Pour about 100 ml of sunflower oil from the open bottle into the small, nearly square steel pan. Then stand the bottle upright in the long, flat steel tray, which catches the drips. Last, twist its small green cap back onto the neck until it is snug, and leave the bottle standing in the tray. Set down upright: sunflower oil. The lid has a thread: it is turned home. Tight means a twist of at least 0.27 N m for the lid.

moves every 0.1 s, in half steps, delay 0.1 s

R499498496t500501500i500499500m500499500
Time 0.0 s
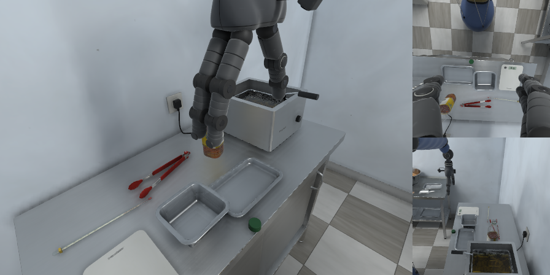C533 R515534325500600500427500431152t500408677i515590678m485590678e610425374

R509500503503500503500t500509500i500491500m500491500e512492502
R526504516508498507500t500512500i500488500m500488500e533470503
R544508533512498513500t500511499i500489499m500489499e555466513
R558512546517498517500t500508499i500490499m500490499e570480529
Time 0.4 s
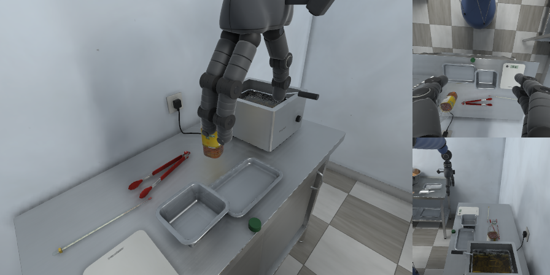C533 R518535328497600503428500431138t500419677i515580679m485580679e613422374

R566520558522498521500t500506500i500496500m500496500e579498541
R569526569525496524500t500502500i500499500m500499500e584506545
R566534577527496525500t500501502i500495501m500495501e585514548
R559538579527496527500t500499500i500497500m500497500e580524548
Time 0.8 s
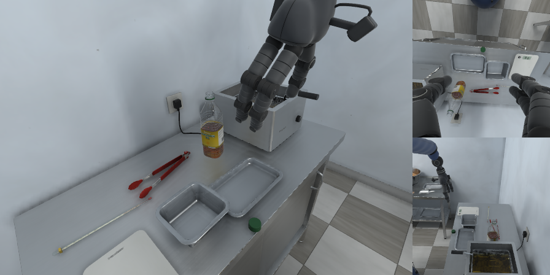C533 R531540343481596519429500429126t500425677i515574678m485574678e629419381

R547544581528496527500t500502500i500497500m500497500e574544554
R538548584528496527500t500512501i500492501m500492501e568566560
R528556587527496527500t500502500i500499500m500499500e564580559
R519560590527496527500t500499499i500502500m500502500e561582556
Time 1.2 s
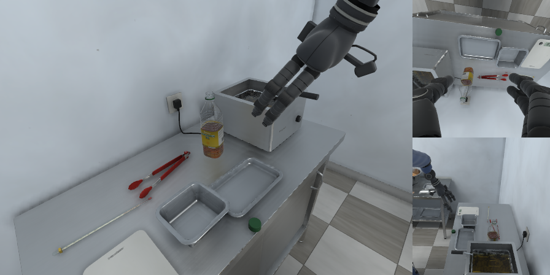C533 R540550361462586535432499427114t500431678i515567679m485567679e644427392

R507564587525496526500i500505499m500505499e558592553
R495564585523496523500e556600550
R485568584523496523500e560608547
R477568581522496523500e563614544
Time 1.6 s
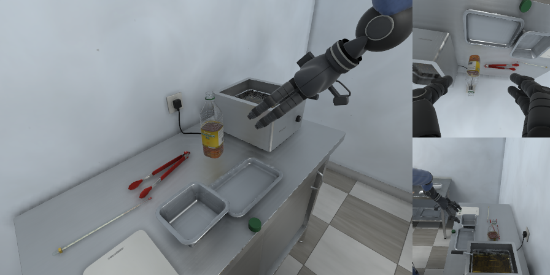C533 R540563380448572546434500425121t500427677i515571678m485571678e655444402

R470568576520496522500e565614538
R465566573518496521500e561606531
R460562569517496519500e548592521
R457562567515496518500e524580515
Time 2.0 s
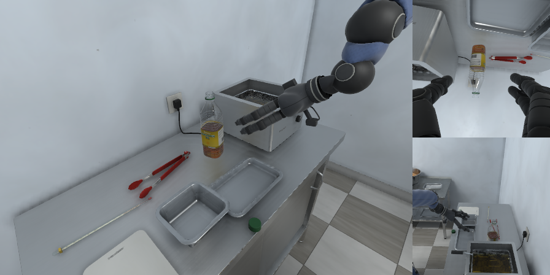C533 R533577397437557553435500424122t500427677i515572678m485572678e664465409

R452560563513496517500e521586512
R454556558512494515500e517602511
R459548549510494514500
R467536537509496512500e509584503
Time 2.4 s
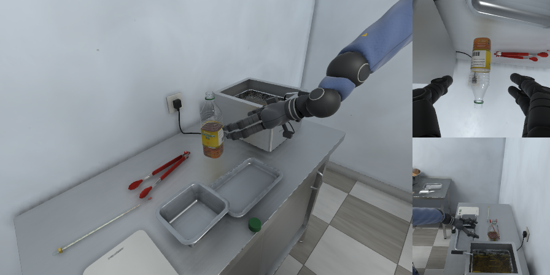C533 R524590410432547556437500423122t500427677i515572678m485572678e668483412

R472522524507496509500e515578501
R485514512e515560501
R490500503e506530500
hold
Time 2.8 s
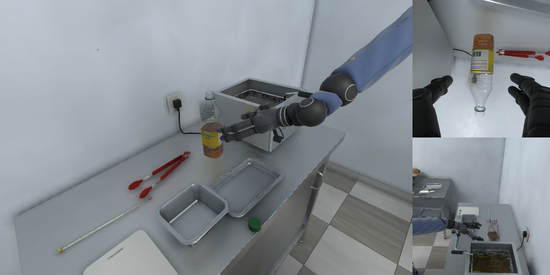C533 R519594415429542557438500422122t500427677i515572678m485572678e670497412

hold
hold
R499496497
R493500502t500508500i500495500m500495500
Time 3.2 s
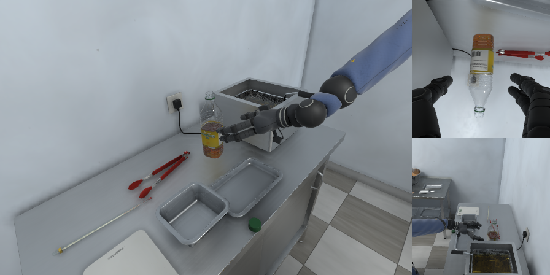C533 R519594415428541556438500421122t500427677i515572678m485572678e670498412

R479506512
R465516521i500495500m500495500
R453522530t500501500i500494500m500494500e462520495
R449526535501500503500i500494500m500494500e451520493
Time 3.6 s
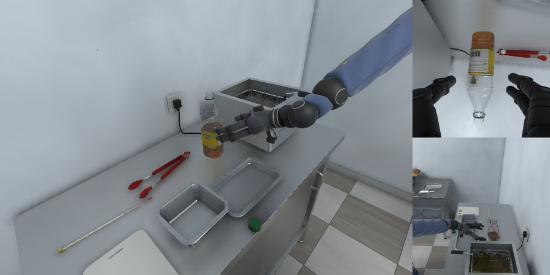C533 R514597418428541556438500421109t500435677i515567678m485567678e667499412

R449524537t500501500i500494500m500494500e454520492
R454522532t500502500i500494500m500494500e460522492
R463516527t500503500i500494500m500494500e469518493
R474514520t500504500i500494500m500494500
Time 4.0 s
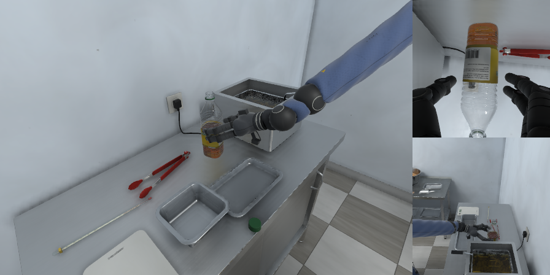C533 R503603426428540556438500421101t500435677i515559678m485559678e658503410

R480508514t500504500i500494500m500494500
R487502506t500504500i500495500m500495500
Rt500504500i500495500m500495500
R499496497t500504500i500495500m500495500
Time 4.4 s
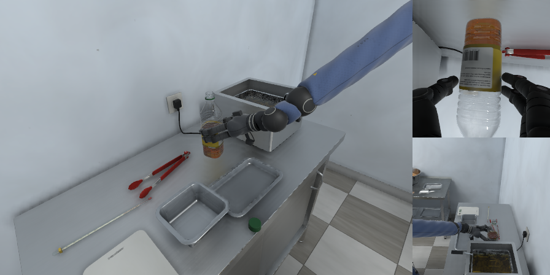C533 R499605429428540556438500421090t500440677i515553678m485553678e654505409

Rt500504500i500495500m500495500
Rt500504500i500495500m500495500
Rt500505500i500495500m500499500
Rt500505500i500500501
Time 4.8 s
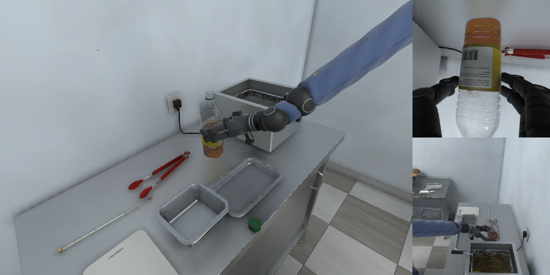C533 R499605429428540556438500421080t500445677i515548678m485548678e654505409

Rt500505500i500501500m500501500
Rt500505500
Rt500502500i500497500m500497500
Rt500510499i500490499m500490499
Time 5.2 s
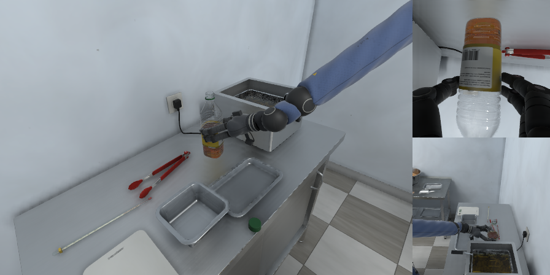C533 R499605429428540556438500421077t500449677i515549678m485549678e654505409

Rt500517497i500484498m500484498
Rt500521497i500482498m500482498
Rt500522496i500481497m500482497
Rt500522496m500482497
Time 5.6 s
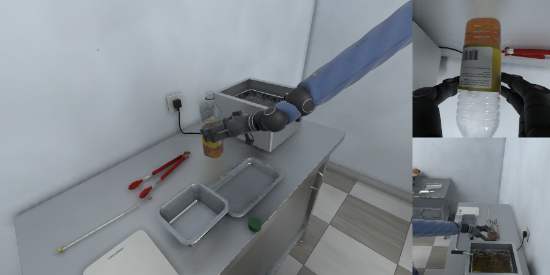C533 R499605429428540556438500421072t500451676i515545678m485546678e654505409

R501494496
R502492494
hold
hold
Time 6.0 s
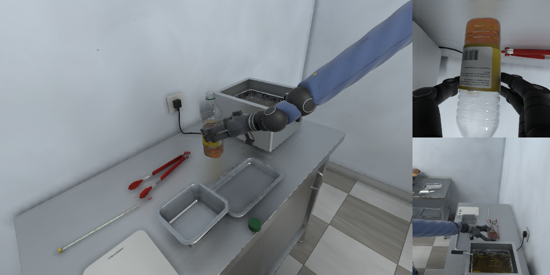C533 R500605429428540556438500421071t500452676i515545678m485546678e654505409

R499490496
R499480496
R500466494501500498500
R498448489503498499500e509474503
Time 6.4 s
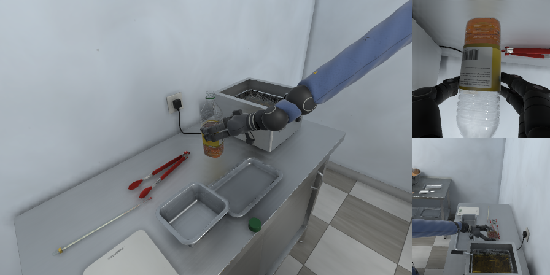C533 R500603429428540556438500421071t500452676i515545678m485546678e654505409

R496434482503494497500e505466504
R489430466509486493500e505456504
R483434452514480490500e499450502
R479448441517476489500e487456500
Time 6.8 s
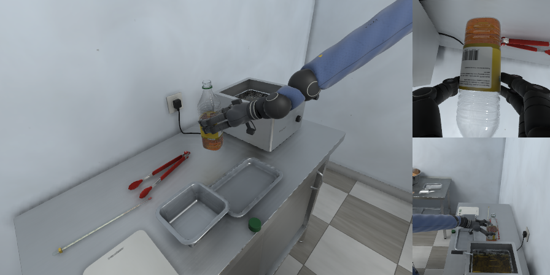C533 R498591424426540553444506417071t500452676i515545678m485546678e656497410

R477462441519474488500
R479480441521474488500
R480486444523476489500e492508499
R480494444523476489500e494520500
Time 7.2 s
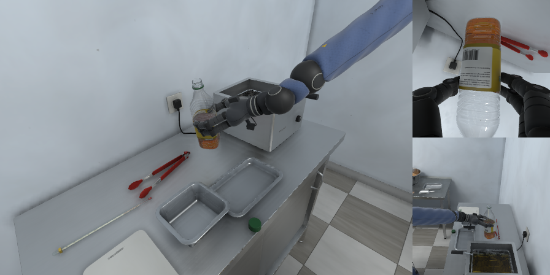C533 R493585412420540545461522411071t500452676i515545678m485546678e653489410

R484498445524476492500e492520499
R481500446526476492500
R481504446526478492500e484522496
R481504446527478495500
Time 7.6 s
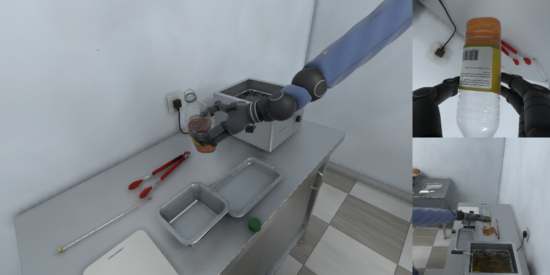C533 R489586401415538538478540411071t500452676i515545678m485546678e651491409

R485508448527478495500e494542498
R483502452527478497500e492534497
R487508455527480497500e491538497
R487508459524482498500e491540497
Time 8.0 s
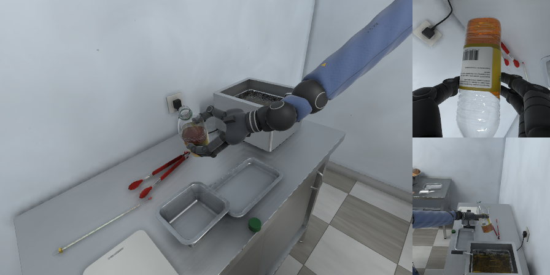C533 R486588391411534531493557418071t500452676i515545678m485546678e649497409

R489506466521486501500
R492502476515490501500
R494498481511492500500
R498496489508496501500
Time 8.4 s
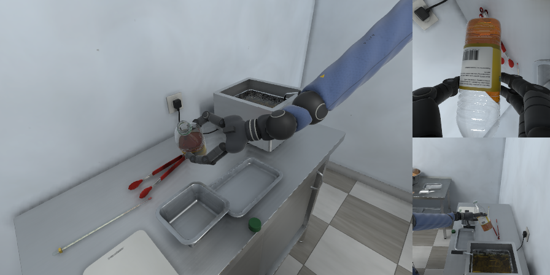C533 R483590385409531527500567425071t500452676i515545678m485546678e647502408

R500496494
hold
hold
hold
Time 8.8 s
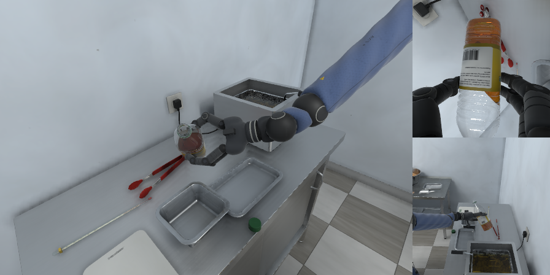C533 R483590385408530527501568427071t500452676i515545678m485546678e646502408

hold
hold
R499494497
hold
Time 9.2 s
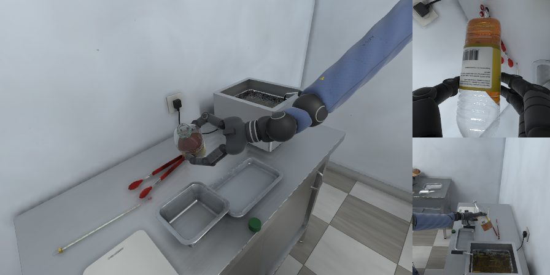C533 R483590385408530527501568427071t500452676i515545678m485546678e646502408

hold
hold
R501500496511500500500
R501504496519500500500e495526496
